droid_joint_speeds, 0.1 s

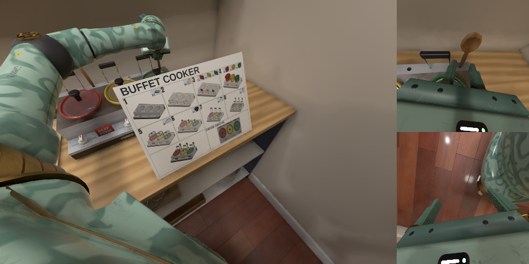R joints 30 32 -122 55 -134 22 -118, 83 -323 407, -26 0 -97, -1 100 0, 110. L joints 107 58 -100 76 67 -79 98, 666 557 1036, 55 58 -61, 72 -69 0, 30. Torso joints 280. Base. Head 30 50. Camera 156 39 1310, 56 32 -77, 50 -87 0

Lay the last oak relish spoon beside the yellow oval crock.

[-0.01, -0.02, -0.01, -0.03, 0.03, -0.01, -0.01, 0.00, 0.37, 0.00, 0.08, -0.03, 0.31, -0.27, -0.28, 0.73, 0.004, 0.000, 0.000, 0.00, 0.00, 0.00]
